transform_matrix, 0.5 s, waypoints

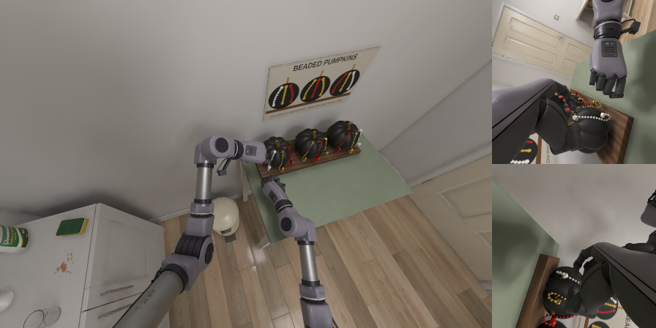R 531 -130 924, 84 -36 -41, 44 89 11, 11, tips 16 28 108, 22 65 110, 5 44 75, -11 40 66, -27 38 59. L 582 -50 1028, 48 -22 -85, 20 97 -14, 11, tips 15 -28 109, 22 -65 109, 5 -43 74, -11 -40 66, -27 -38 59. Base. Head 0 60. Camera 227 0 1592, 50 0 -87, 0 -100 0
right matrix: -0.327 0.436 0.838 0.531 0.271 0.893 -0.359 -0.130 -0.905 0.110 -0.410 0.924; gripper: 0.011; thumb: 0.016 0.028 0.108; index: 0.022 0.065 0.110; middle: 0.005 0.044 0.075; ring: -0.011 0.040 0.066; little: -0.027 0.038 0.059
left matrix: -0.851 0.205 0.484 0.582 0.108 0.969 -0.221 -0.050 -0.514 -0.136 -0.847 1.028; gripper: 0.011; thumb: 0.015 -0.028 0.109; index: 0.022 -0.065 0.109; middle: 0.005 -0.043 0.074; ring: -0.011 -0.040 0.066; little: -0.027 -0.038 0.059
base: 0.000 0.000 0.000
head: 0.002 1.046

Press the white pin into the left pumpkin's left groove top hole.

right matrix: -0.326 0.436 0.839 0.483 0.269 0.894 -0.359 -0.151 -0.906 0.109 -0.409 0.924; thumb: 0.015 0.028 0.109; index: 0.023 0.065 0.110; ring: -0.012 0.040 0.066
left matrix: -0.851 0.202 0.486 0.485 0.109 0.971 -0.212 0.009 -0.514 -0.128 -0.848 1.026; index: 0.023 -0.065 0.109
base: 0.000 0.000 -0.001
